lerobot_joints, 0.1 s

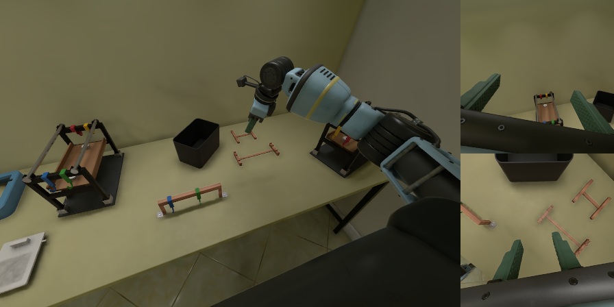R joints 94 39 -62 74 73 -84 155, 646 -281 256, 28 17 -95, 80 -59 13, 46. L joints 92 111 -35 137 -109 36 27, 406 401 616, 99 -12 -7, -13 -92 -37, 110. Torso joints 458. Base. Head -20 44. Camera 159 -28 638, 68 -25 -70, -34 -94 0
{"right_j1.pos": 93.7, "right_j2.pos": 39.3, "right_j3.pos": -61.8, "right_j4.pos": 74.4, "right_j5.pos": 73.4, "right_j6.pos": -84.1, "right_j7.pos": 155.0, "right_grip.pos": 42, "left_j1.pos": 91.9, "left_j2.pos": 111.5, "left_j3.pos": -34.9, "left_j4.pos": 137.1, "left_j5.pos": -108.9, "left_j6.pos": 36.2, "left_j7.pos": 27.4, "left_grip.pos": 100, "t1.pos": 458.3, "forward.pos": 0.0, "left.pos": 0.0, "turn_left.pos": 0.0, "pan.pos": -20.0, "tilt.pos": 44.1}

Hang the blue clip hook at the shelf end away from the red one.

{"right_j1.pos": 94.7, "right_j2.pos": 33.8, "right_j3.pos": -63.7, "right_j4.pos": 74.7, "right_j5.pos": 72.9, "right_j6.pos": -86.5, "right_j7.pos": 154.8, "right_grip.pos": 42, "left_j1.pos": 91.9, "left_j2.pos": 111.5, "left_j3.pos": -35.1, "left_j4.pos": 137.2, "left_j5.pos": -109.0, "left_j6.pos": 36.0, "left_j7.pos": 27.4, "left_grip.pos": 100, "t1.pos": 458.7, "forward.pos": 0.2, "left.pos": -0.2, "turn_left.pos": 0.0, "pan.pos": -19.9, "tilt.pos": 44.1}
